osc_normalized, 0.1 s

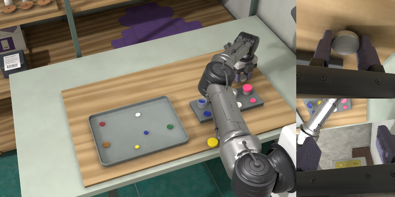R 581 -75 1285, 0 0 -100, 0 -100 0, 94. L 621 -80 857, 0 0 -100, 7 -100 0, 43. Base. Camera -402 622 1949, 68 -19 -71, -32 -95 -5

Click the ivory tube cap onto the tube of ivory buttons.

[0.000, 0.000, 0.000, 0.000, 0.000, 0.000, -1.00, -0.040, 0.039, 0.103, 0.000, 0.000, 0.000, 0.30, 0.000, 0.000, 0.000]
